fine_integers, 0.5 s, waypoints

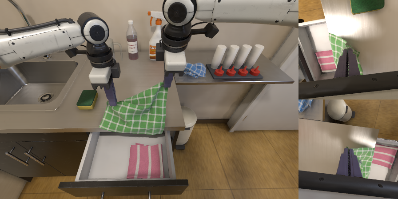R 533 -63 1060, 27 -1 -96, -96 0 -27, 3. L 506 136 991, 0 0 -100, 100 0 0, 3. Base. Head 0 46. Camera 151 0 1370, 70 0 -72, 0 -100 0
53256,-6334,106037,-20772,20789,-2950,262,50633,13640,99120,22206,22221,23,287,0,0,0,8,8008

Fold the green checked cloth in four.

57818,-6393,103209,-20713,20726,-3031,325,53697,13617,97593,22163,22179,135,405,-40,-3,1,8,7992
